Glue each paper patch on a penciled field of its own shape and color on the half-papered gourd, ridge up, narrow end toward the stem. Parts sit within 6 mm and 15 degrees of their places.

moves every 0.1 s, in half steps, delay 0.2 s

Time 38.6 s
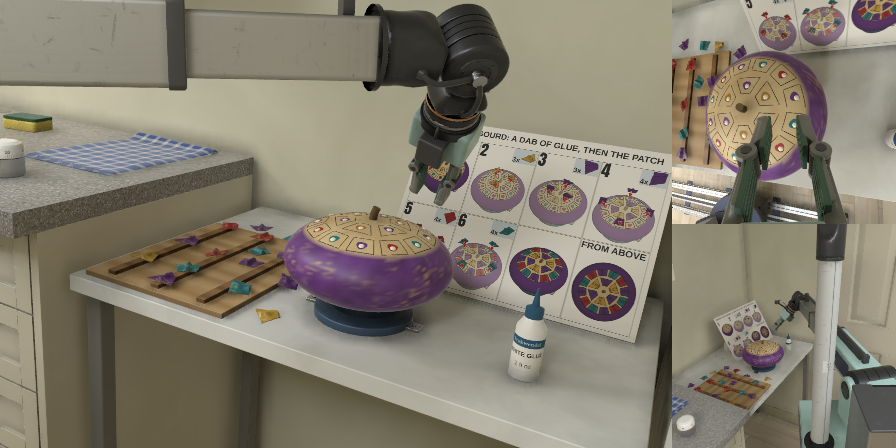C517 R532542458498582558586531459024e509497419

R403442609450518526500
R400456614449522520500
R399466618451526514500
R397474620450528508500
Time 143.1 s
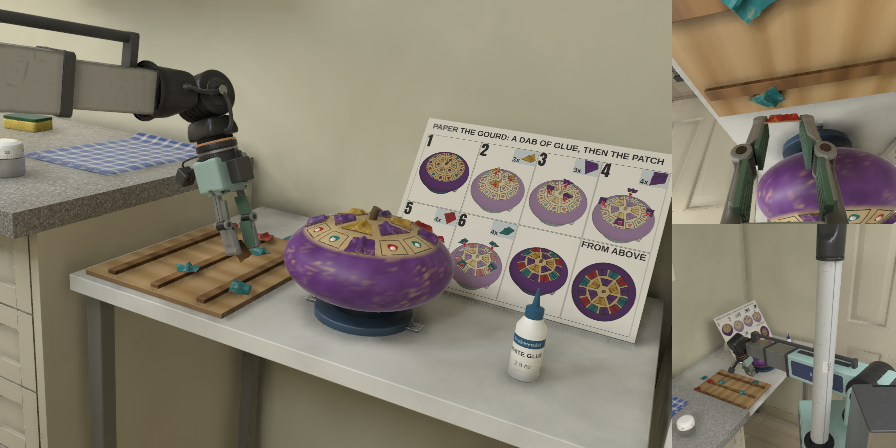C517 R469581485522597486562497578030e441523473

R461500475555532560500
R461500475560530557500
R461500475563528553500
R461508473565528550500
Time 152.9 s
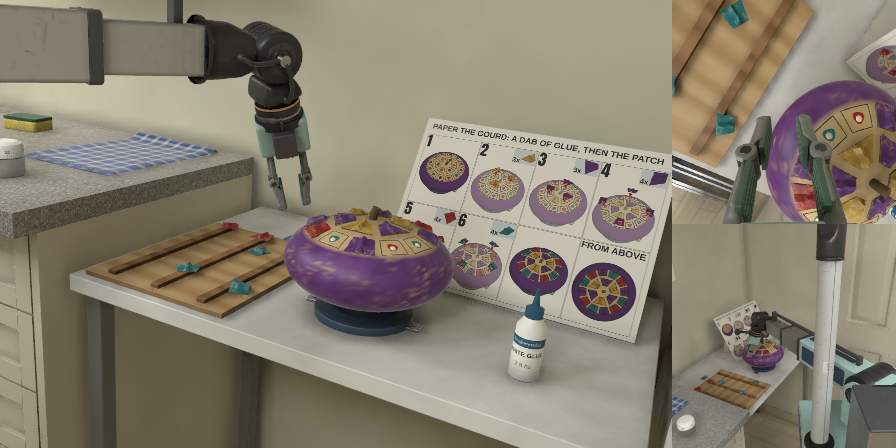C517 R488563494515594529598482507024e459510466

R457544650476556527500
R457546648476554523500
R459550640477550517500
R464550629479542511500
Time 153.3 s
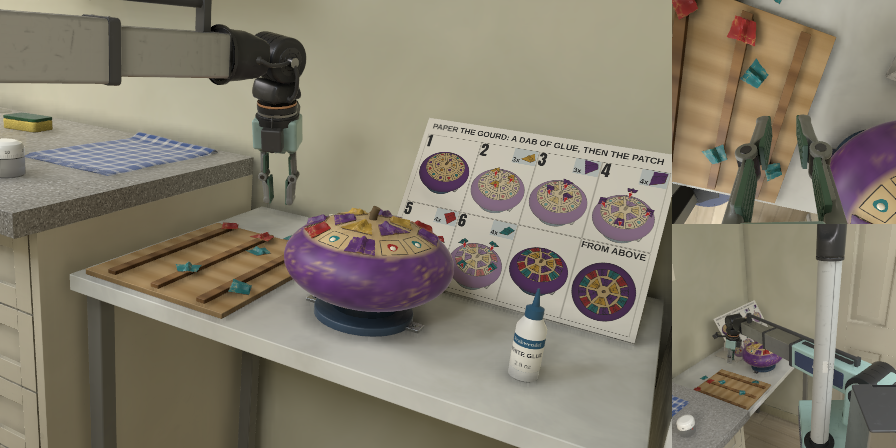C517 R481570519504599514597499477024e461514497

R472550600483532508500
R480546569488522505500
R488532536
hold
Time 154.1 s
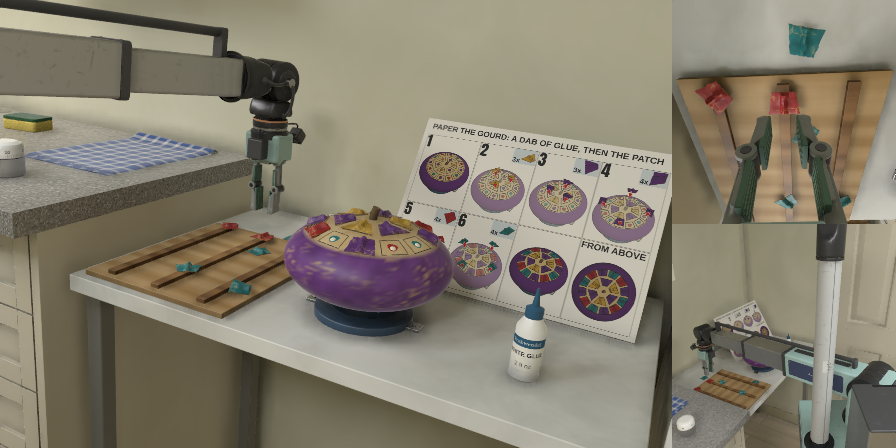C517 R475581542499600500588501452024e460522522

R500530500501500498500
R499550502
R499562502
R499556502
R500546500
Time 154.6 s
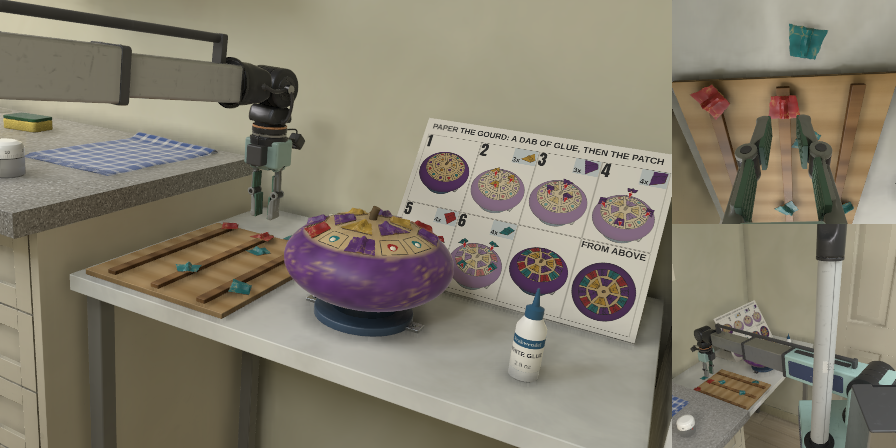C517 R474586542500600501588501452024e459528522

R500528500
hold
hold
hold
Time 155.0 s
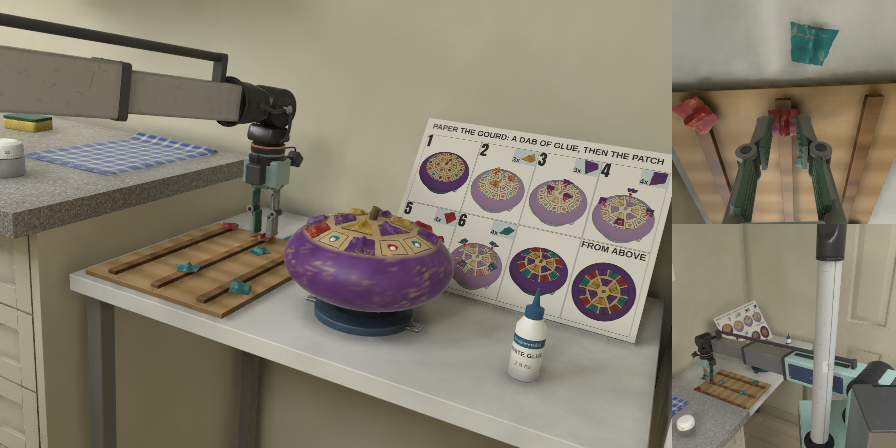C517 R474593542500600501588501452024e459533522

R500500500498498499476
hold
hold
R500500500500500500500
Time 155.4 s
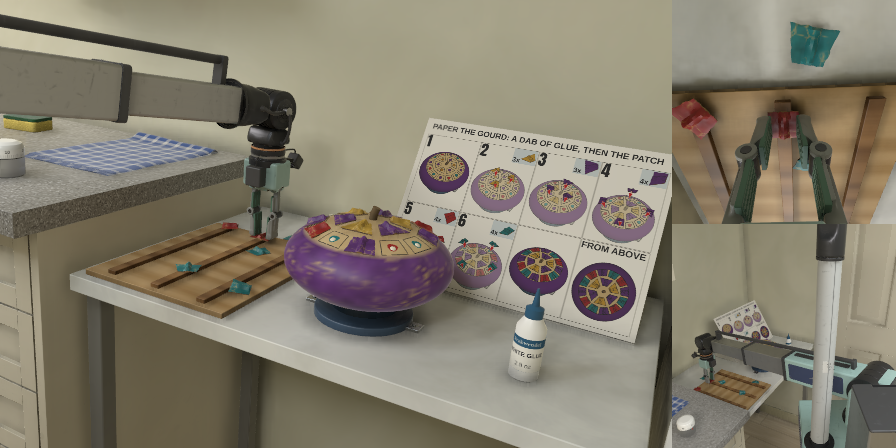C517 R475593542500600500588500453024e459533523

hold
hold
hold
hold
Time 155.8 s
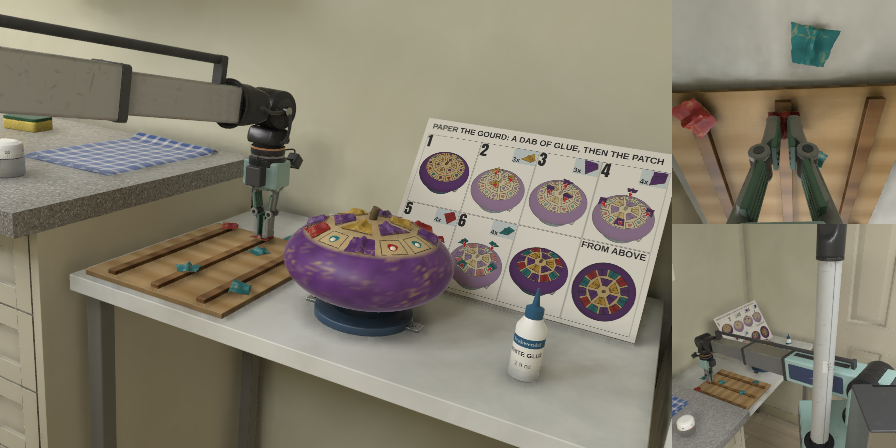C517 R475593542500600500588500453006e459533523

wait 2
R500476500
R502452494
R508422471501494502500
R518408439503488503500
R528402408507482506500
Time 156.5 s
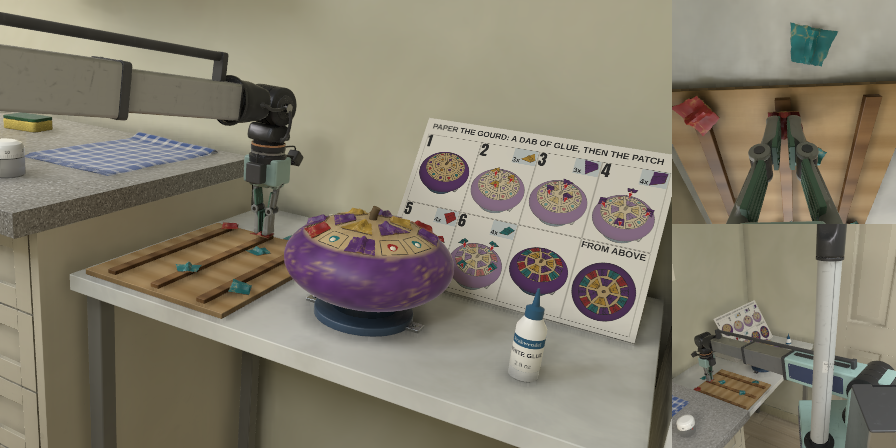C517 R475589542500600500588500453006e459528521

R534402385508478508500
R537406375512474509500
R538408369514472508500
R541410368517468506500
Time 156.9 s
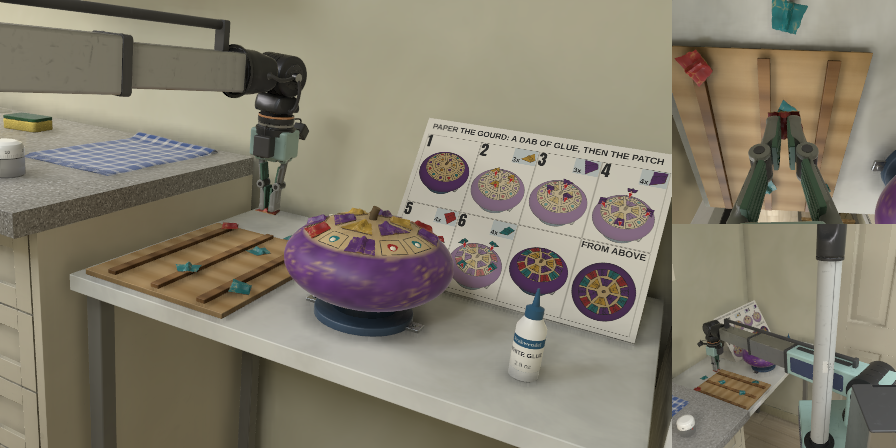C517 R479573527496600504592505462006e465514504

R541412366517466506500
R549420366519464505500
R556432364520464501500
R568448365523464500500
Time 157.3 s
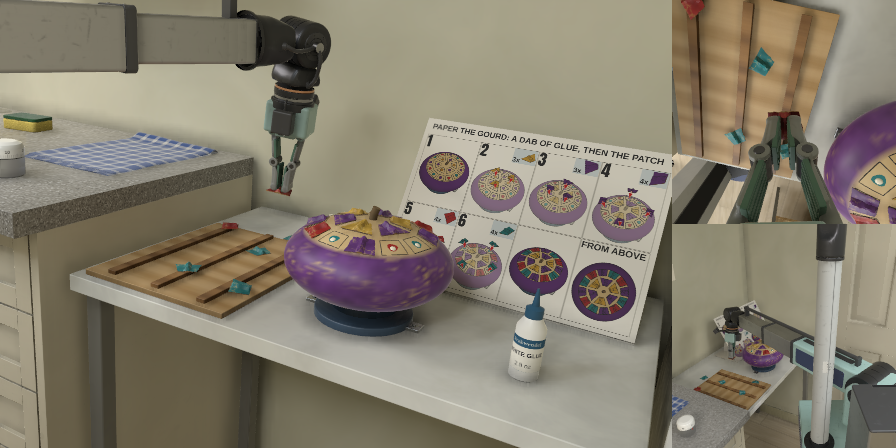C517 R485558506491599512597511480006e472502480

R579466363523464498500
R590484368524464494500
R600500371523466491500
R605514376521468489500
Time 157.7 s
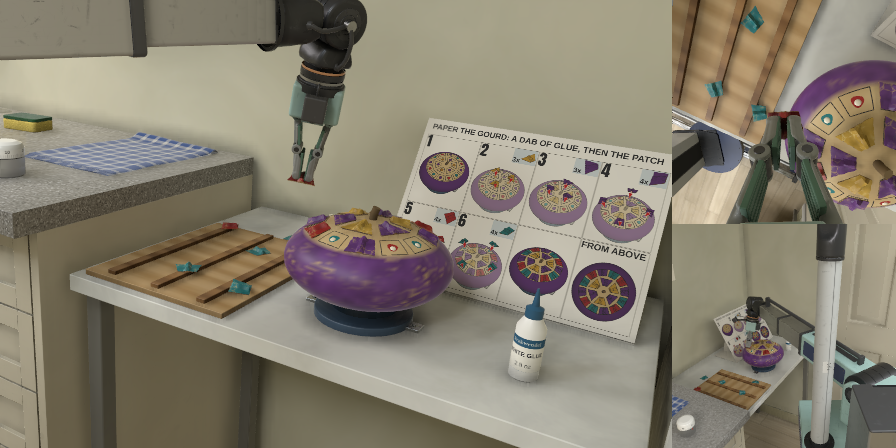C517 R496550483488597523599512502006e484497455

R608526379520472489500
R608536386517476490500
R599546396515480489500
R577554425510486492500
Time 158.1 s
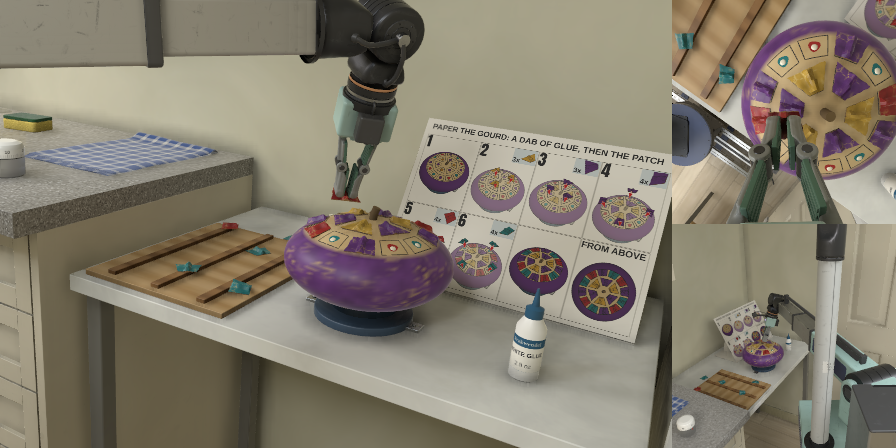C517 R513552463488594532598505520006e499501433

R550556457
R525548484503496497500
R509534498501498498500
R501518502
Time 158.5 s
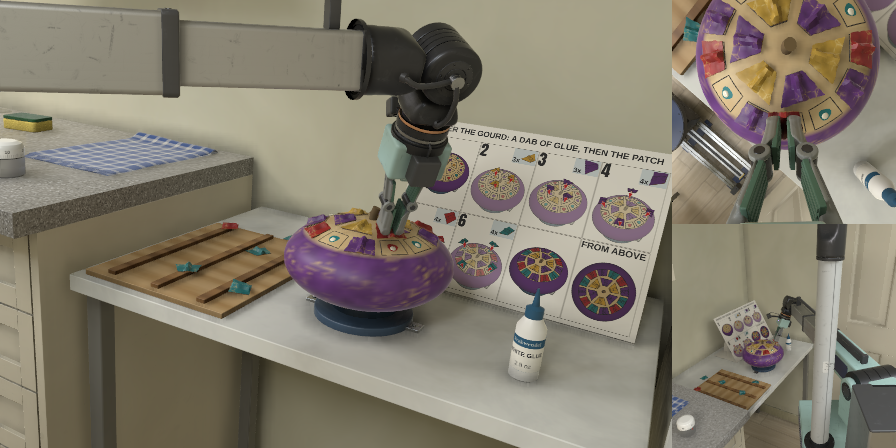C517 R525561451489592537596500528006e508509423

R499510504
hold
hold
R499502502500500500518
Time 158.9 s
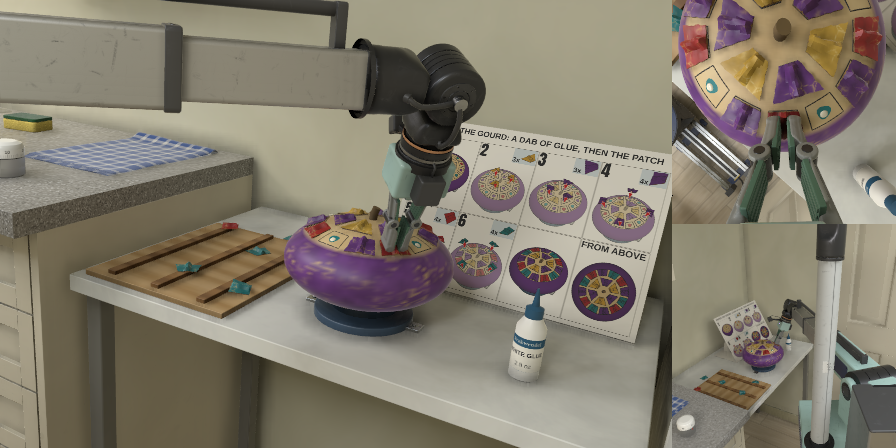C517 R526564452489592537596500529006e508511423

hold
hold
R498502499
hold
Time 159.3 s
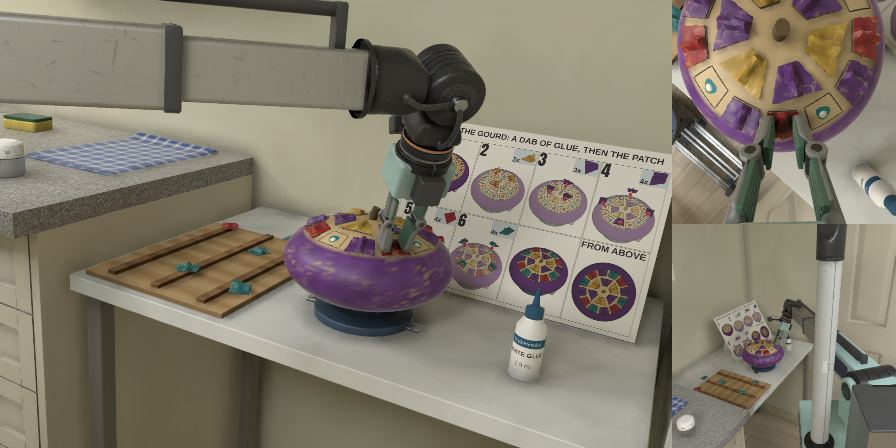C517 R526564452489592537596499529024e508511423

hold
R500500500
hold
R498488501
R493470504500498500500
R477450525499494498500
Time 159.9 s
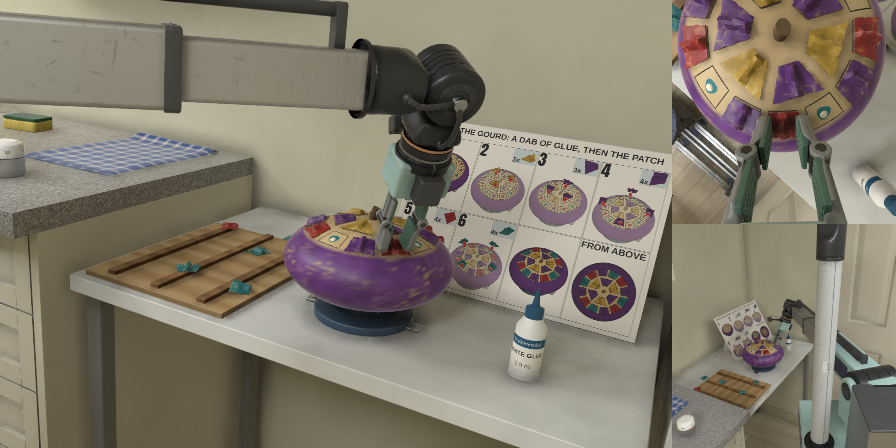C517 R526564452489592537596500529024e508511423

R457438555497486495500
R438436589495478495500
R423440612494470492500
R416444625492464492500
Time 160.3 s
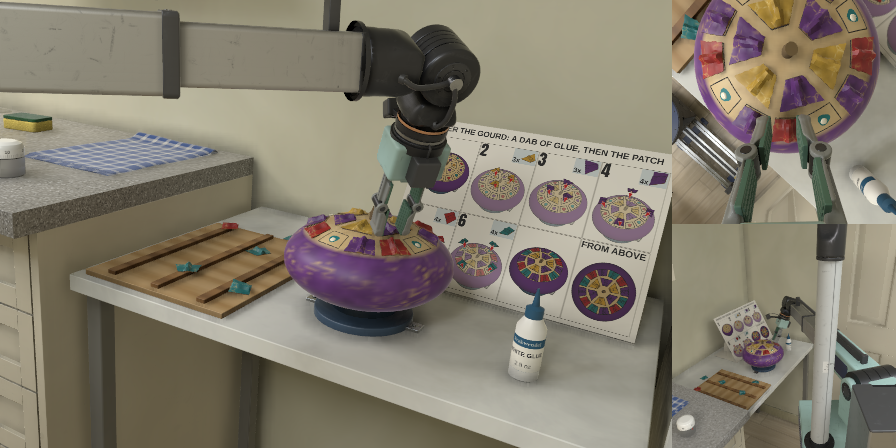C517 R522556457489593536594498533024e503503430

R413448628490458489500
R410454630491454487500
R410460632491452487500
R409474634491448487500
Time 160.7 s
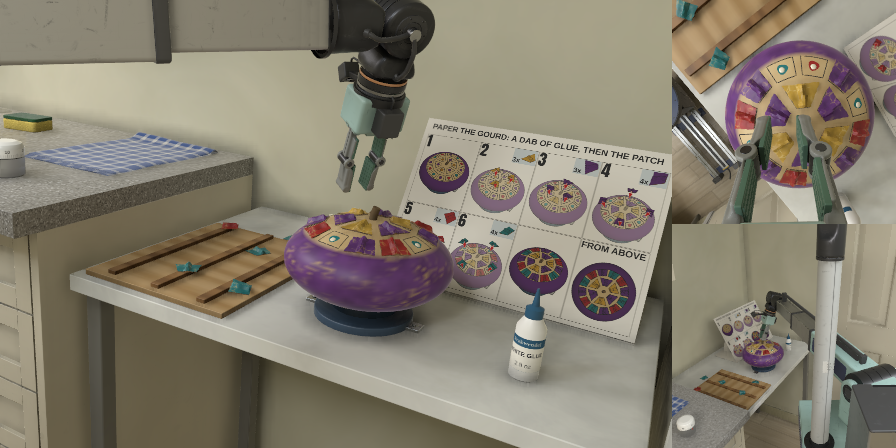C517 R508547477487595529585496552024e492494452

R409488635489446487500
R409510635489446487500
R411530634491444485500
R413550628491444485500
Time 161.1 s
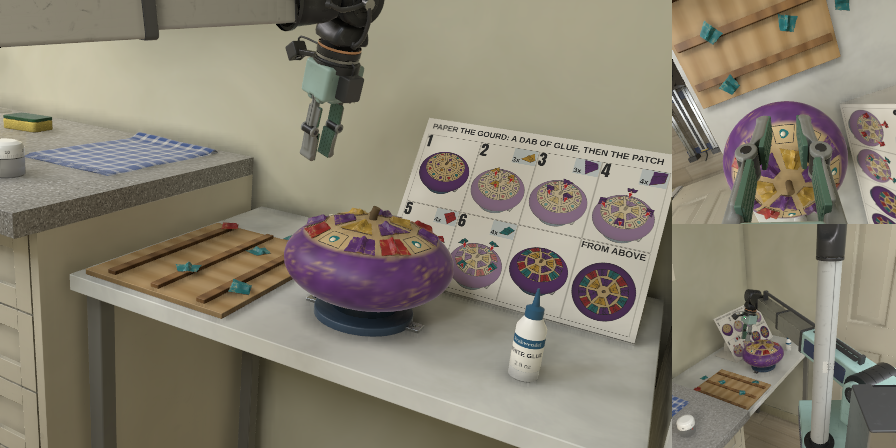C517 R494543498487597519566494574024e479491476

R418566623491444485500
R419578620491446487500
R422584618491448487500
R422586618493450488500
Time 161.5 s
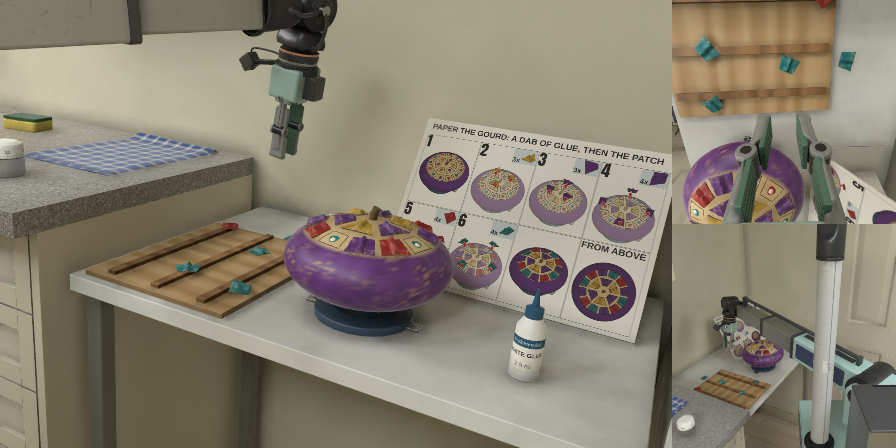C517 R480551519491599510540494592024e466498499

R422588616493452488500
R423588614494456490500
R427588607496462491500
R439580592496470493500
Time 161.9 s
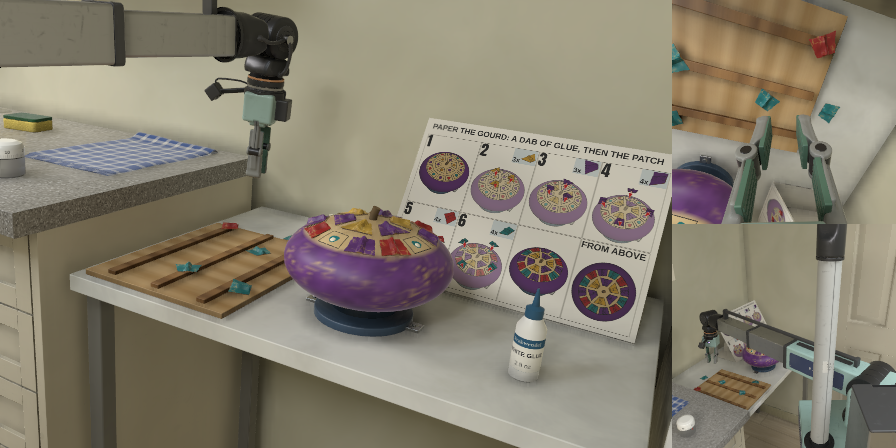C517 R468565539496600504512497599024e453510519

R453572568497478495500
R472552544
R486532521
hold
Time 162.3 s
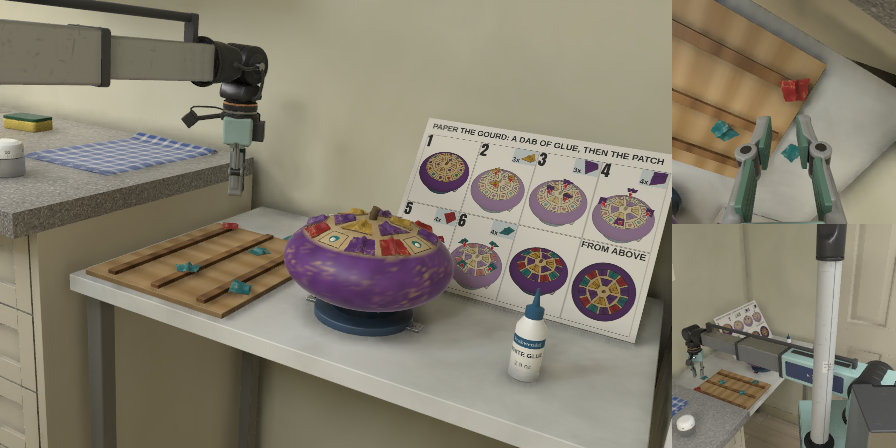C517 R458578553499600500495500600024e444521532

R498504501500498500500
hold
hold
R500514500
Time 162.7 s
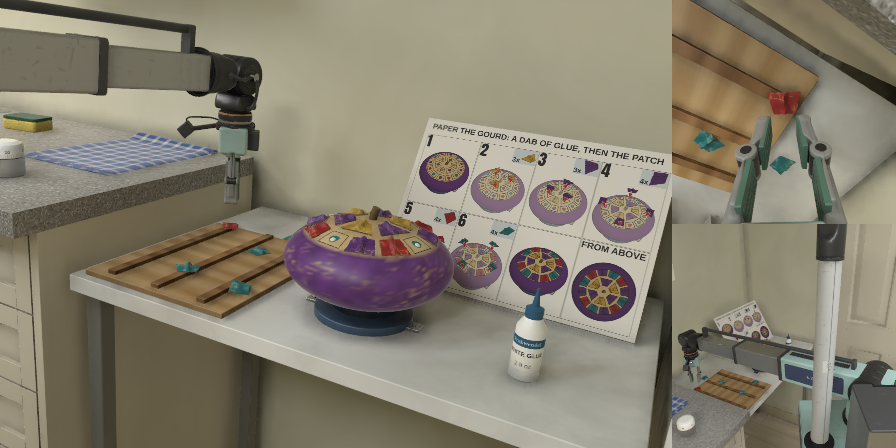C517 R457581555499600500493500600024e444522533

R499530502
R499550502501498498500
R499560502
R500556500
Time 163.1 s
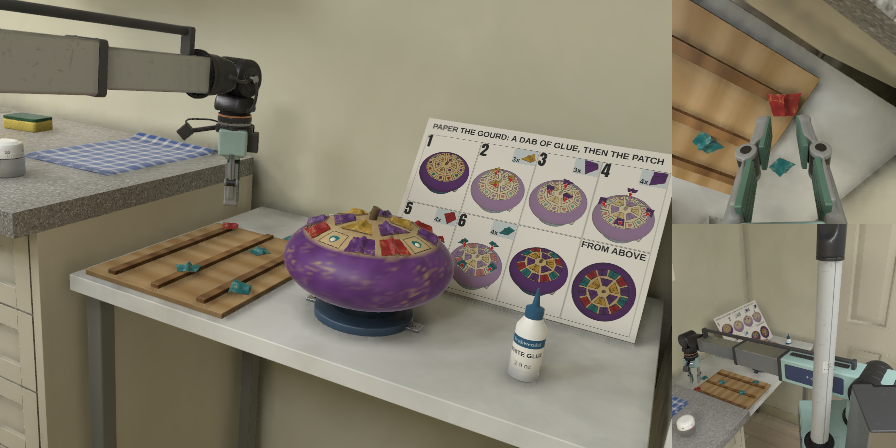C517 R457584555499600500493500600024e444526534

R500544500
R500528500
hold
hold
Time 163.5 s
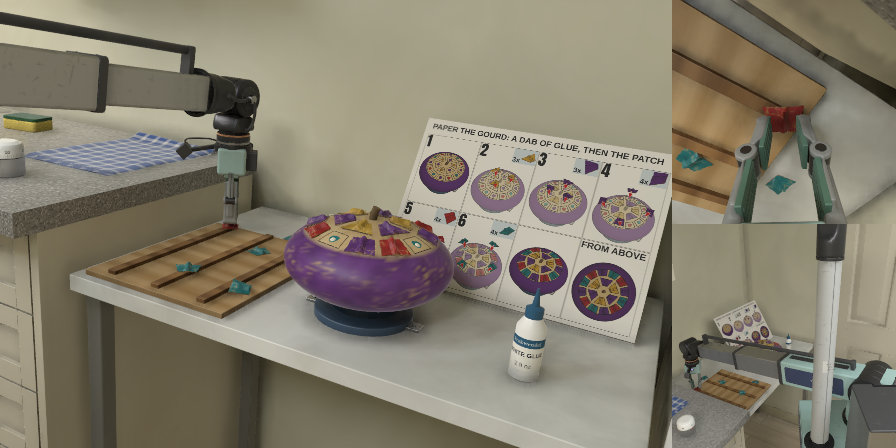C517 R457592555500600500492500600024e443533534

hold
R500500500500500500476
hold
hold
hold
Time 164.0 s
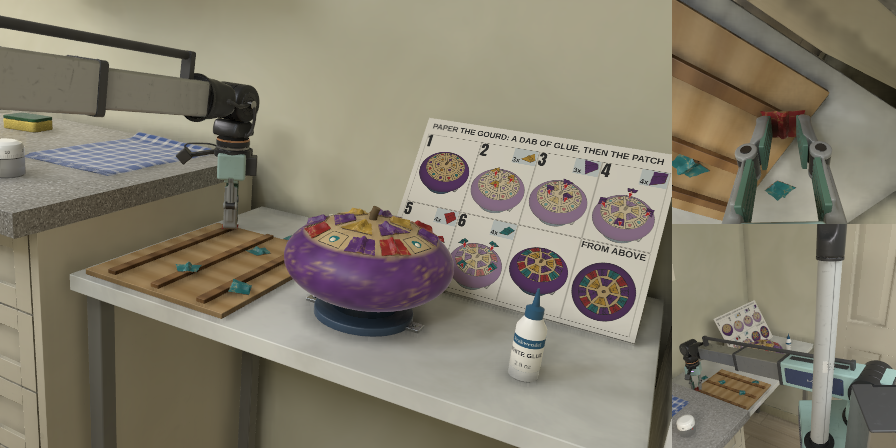C517 R457593555500600500492500600024e443533534

hold
hold
hold
hold
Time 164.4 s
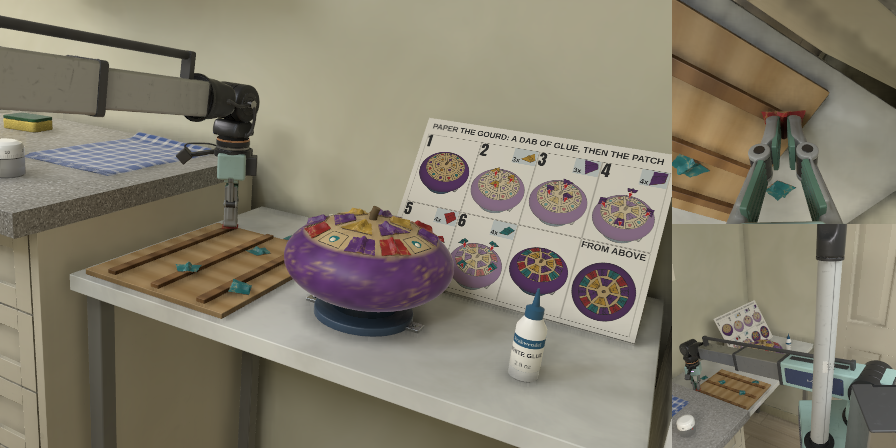C517 R457593555500600500492500600006e443533534

R500478500
R503456497500502500500
R523434477497512497500
R546426452493526496500
R572430424489542493500
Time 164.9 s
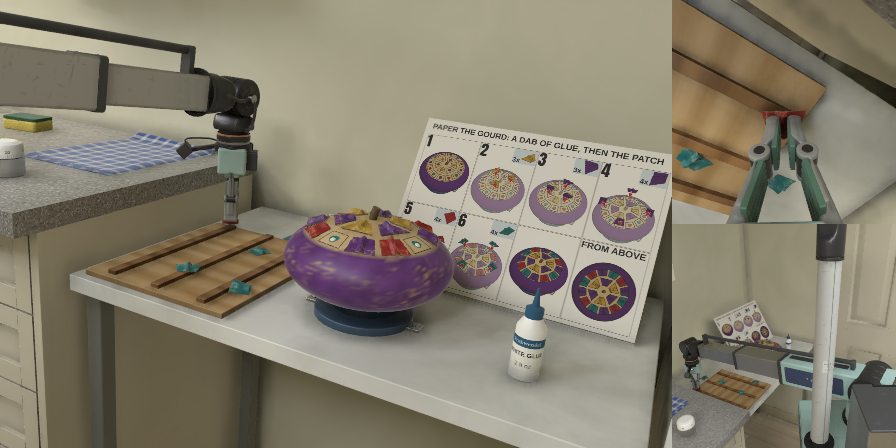C517 R458588554501600500494500600006e444528533

R590434408487556488500
R599442398485566486500
R601446396482572483500
R599450398482576481500
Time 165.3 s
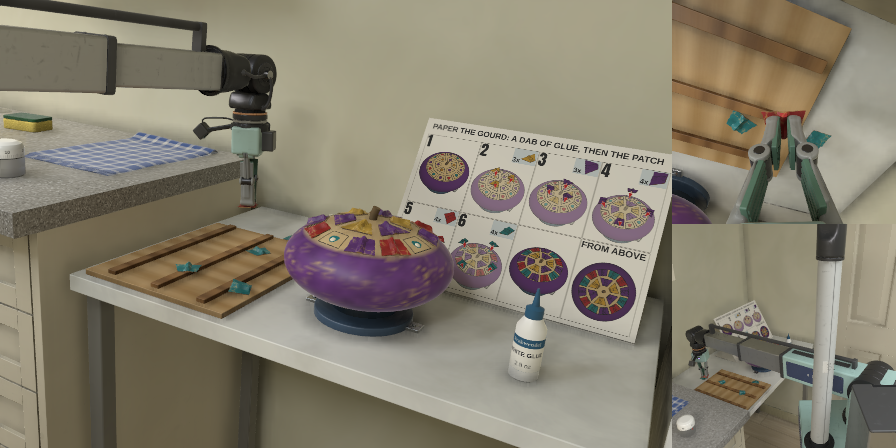C517 R470577541505600493521506598006e453519525

R599452398483580479500
R597452399483580477500
R599452398483580477500
R599452396484578475500
